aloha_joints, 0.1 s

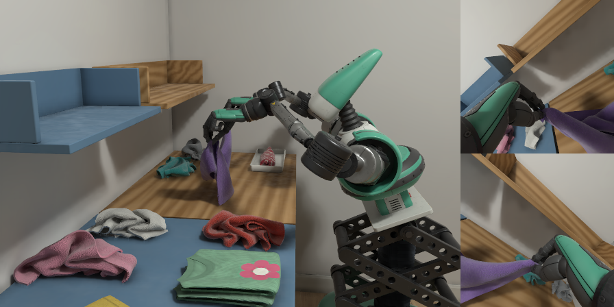R joints 141 51 -84 123 55 -83 74, 597 -110 239, 49 0 -87, 87 0 49, 0, tips 13 39 125, 24 48 125, 5 49 125, -10 43 56, -22 42 51. L joints 145 62 -90 125 58 -75 67, 602 174 234, 48 0 -88, -88 -1 -48, 0, tips 14 -40 125, 24 -52 126, 7 -53 126, -10 -43 56, -22 -42 51. Torso joints 57. Base. Camera 339 1505 511, 15 -96 -23, -99 -15 0
[2.527, 1.088, -1.563, 2.181, 1.012, -1.311, 1.174, 0.00, 0.014, -0.040, 0.125, 0.024, -0.052, 0.126, 0.007, -0.053, 0.126, -0.010, -0.043, 0.056, -0.022, -0.042, 0.051, 2.458, 0.882, -1.473, 2.146, 0.964, -1.442, 1.286, 0.00, 0.013, 0.039, 0.125, 0.024, 0.048, 0.125, 0.005, 0.049, 0.125, -0.010, 0.043, 0.056, -0.022, 0.042, 0.051, 0.057, 0.000, 0.000, 0.000]

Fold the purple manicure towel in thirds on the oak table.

[2.549, 1.087, -1.563, 2.179, 1.023, -1.315, 1.170, 0.00, 0.019, -0.077, 0.106, 0.019, -0.033, 0.117, 0.004, -0.035, 0.116, -0.010, -0.044, 0.056, -0.021, -0.042, 0.051, 2.470, 0.880, -1.463, 2.143, 0.971, -1.450, 1.284, 0.00, 0.020, 0.076, 0.106, 0.017, 0.030, 0.116, 0.005, 0.032, 0.115, -0.010, 0.043, 0.056, -0.021, 0.041, 0.051, 0.057, 0.000, 0.000, 0.000]
